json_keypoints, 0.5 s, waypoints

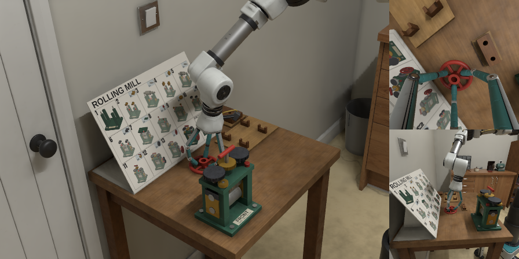R 611 -155 19, 19 -9 -98, -10 99 -11, 39, tips 0 -25 200, 22 13 200, -23 13 200. Base. Camera 198 1083 972, 28 -79 -54, -95 -30 -6
{"arm": {"points": [588.1, -144.5, 136.6, 613.9, -184.0, 22.5, 608.2, -126.1, 16.2], "thumb": [0.0, -25.3, 199.9], "index": [22.2, 12.6, 199.8], "middle": [-22.6, 13.1, 199.5]}, "base": [0.0, 0.0, 0.000]}

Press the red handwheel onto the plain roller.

{"arm": {"points": [587.9, -144.3, 136.6, 612.3, -169.0, 20.8, 609.5, -140.7, 17.7], "thumb": [0.0, 4.1, 191.5], "index": [-10.0, -5.3, 188.6], "middle": [8.0, -5.1, 188.5]}, "base": [-0.1, 0.1, 0.000]}
